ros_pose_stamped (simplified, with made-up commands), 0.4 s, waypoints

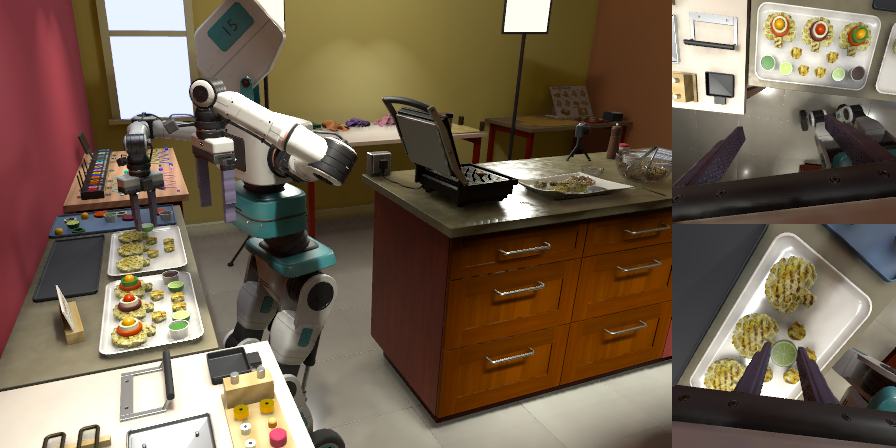R 360 -195 83, 0 -1 -100, -98 -22 0, 41. L 330 340 277, 0 0 -100, 0 -100 0, 128. Base. Camera 749 1414 648, -54 -77 -34, -82 57 0
right_pose: {position: {x: 0.3604, y: -0.1948, z: 0.0829}, orientation: {x: 0.780, y: -0.625, z: 0.002, w: 0.002}}
right_gripper: {position: 0.0408}
left_pose: {position: {x: 0.3302, y: 0.3396, z: 0.2771}, orientation: {x: -1.000, y: 0.000, z: 0.000, w: 0.000}}
left_gripper: {position: 0.1280}
base: {forward: 0.0000, left: 0.0000, turn_left: 0.000}

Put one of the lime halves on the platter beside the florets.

right_pose: {position: {x: 0.3390, y: -0.1062, z: 0.0770}, orientation: {x: 0.849, y: -0.528, z: 0.001, w: 0.000}}
right_gripper: {position: 0.0402}
left_pose: {position: {x: 0.3304, y: 0.3393, z: 0.2771}, orientation: {x: -1.000, y: 0.000, z: 0.000, w: 0.000}}
base: {forward: -0.0006, left: 0.0000, turn_left: 0.000}
